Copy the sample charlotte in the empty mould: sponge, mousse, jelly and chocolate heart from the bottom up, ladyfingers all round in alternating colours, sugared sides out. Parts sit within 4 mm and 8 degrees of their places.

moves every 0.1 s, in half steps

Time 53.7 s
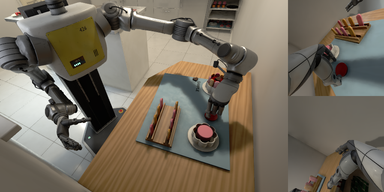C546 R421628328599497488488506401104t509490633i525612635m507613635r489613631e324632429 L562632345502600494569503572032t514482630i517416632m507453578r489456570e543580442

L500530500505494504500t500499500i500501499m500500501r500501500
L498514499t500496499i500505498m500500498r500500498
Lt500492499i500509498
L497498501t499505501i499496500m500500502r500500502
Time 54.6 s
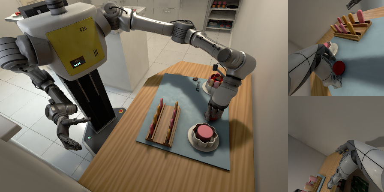C546 R421628328599497488488506401104t509490633i525612635m507613635r489613631e324632429 L563635345501600496568503574039t513487629i516411630m507453581r489457572e542582441

L495500502t500497500i500504500m500500499r500500499
L497504503t500499499i500501499r500500499
L497508501r500501500
L498508499r500500501
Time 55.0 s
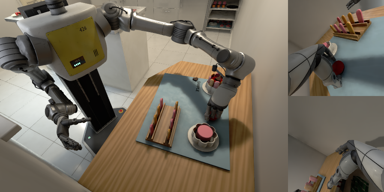C546 R421628328599497488488506401104t509490633i525612635m507613635r489613631e324632429 L562636346501600496568503574036t513485628i516413629m507453580r489457571e542583441

L498504499t500500499i500501499m500500501
L497502501t500498499i500501500
L497504501t500495500i500504500m500500499r500500498
L497504501t500499499i500501498m500500499r500500499
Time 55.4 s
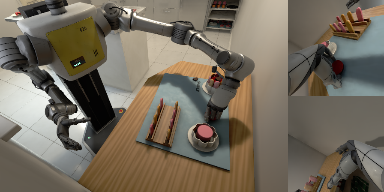C546 R421628328599497488488506401104t509490633i525612635m507613635r489613631e324632429 L562637346501600496568503574035t514485626i516414628m507453580r489457572e542583441

L497504501t501497496i500503496m500500501
Li501503496m500500501r500500501
L498502499i500500499
Lt499499503i500502501m500500499
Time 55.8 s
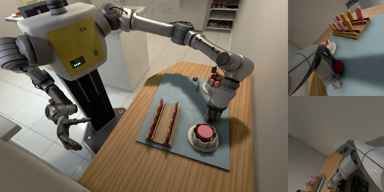C546 R421628328599497488488506401104t509490633i525612635m507613635r489613631e324632429 L562639346501600496568502574032t514483623i516416624m507453580r489457571e542584441

Lt500496503i501506500m500500497r500500497
Lt500495502i501507499m500500496
Lt500495500i501505499r500500497
Lt500495499i500503499m500500497r500500497
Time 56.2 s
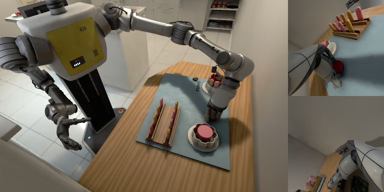C546 R421628328599497488488506401104t509490633i525612635m507613635r489613631e324632429 L562638346501600496568502574030t514482625i517419625m507453577r489457569e542583441

Lt500496499m500500497r500500497
Lt500495499m500500497r500500497
Lt500496499m500500497r500499498
hold
L497496501t500496500m500499498r500499498
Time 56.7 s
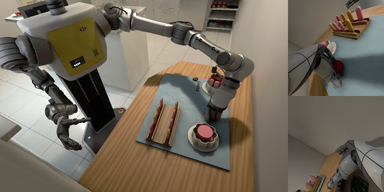C546 R421628328599497488488506401104t509490633i525612635m507613635r489613631e324632429 L562638346501600496568503574030t514481624i516419624m507453572r489456564e542584441

L497492501t500496500i501503499r500499498
L497488501t500495498i500504499
L496482500t500496498
L496472499t500497498e505478498
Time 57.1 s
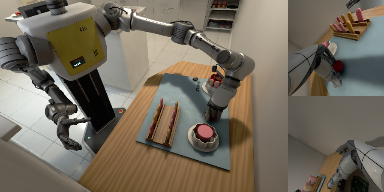C546 R421628328599497488488506401104t509490633i525612635m507613635r489613631e324632429 L562636346501600496568503574025t515478623i517422623m507452571r489455562e542583441

L498458499500498500500t500498499i500503499r500500501e506474500
L495440496500490500500t500497499i500504499
L488430487500480500500t500499500i500500501m500501509r500502509
L487450484501482498500t500498500i500502500m500501508r500502507
